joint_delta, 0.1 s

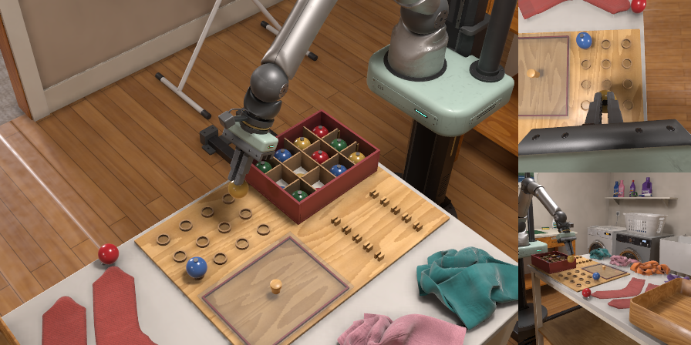R joints 0 36 8 92 -12 26 11, 697 59 149, 44 3 -90, 7 -100 0, 8. Torso joints 502. Base. Camera 1362 920 1275, -45 -53 -72, -76 65 -1

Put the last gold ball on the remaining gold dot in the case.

R492434492617499453515492
